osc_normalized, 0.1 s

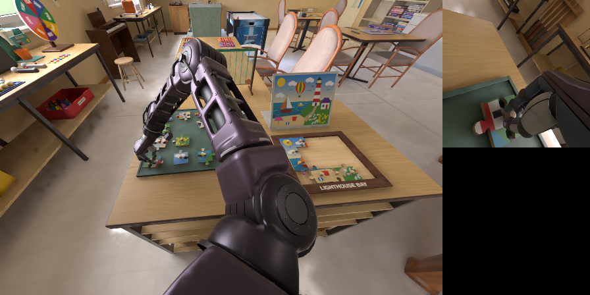R 523 -243 30, 0 0 -100, 41 91 0, 5, tips 12 27 105, 20 44 106, 5 45 105, -8 34 54, -18 33 48. Base. Head -60 48. Camera 91 -71 509, 33 -58 -74, -87 -50 0

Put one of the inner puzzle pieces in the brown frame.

[0.000, -0.001, 0.030, 0.000, 0.000, 0.000, 1.00, 0.007, 0.001, 0.003, 0.000, 0.000, 0.000, 0.000, 0.000, 0.000, 0.000, 0.000, 0.000, 0.000, 0.000, 0.000, 0.000, 0.000, 0.000, 0.000, 0.000]
